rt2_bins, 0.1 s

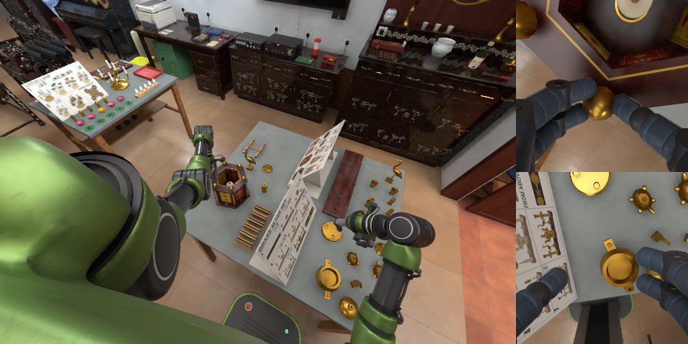R 463 -127 1147, 17 -2 -99, -9 -100 0, 53, tips 0 -36 145, 12 35 146, -12 34 146. L 549 544 983, 14 5 -99, -89 -44 -15, 13, tips 0 16 144, 12 -13 146, -12 -17 146. Base. Head 28 53. Camera 99 36 1820, 53 28 -80, 47 -88 0

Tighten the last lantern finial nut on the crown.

0 128 128 128 128 128 128 147 128 128 128 128 128 128 128 128 128 128 128 127 128 129 91 255 128 128 128 128 128 128 128 128 128 128 128 128 128 128
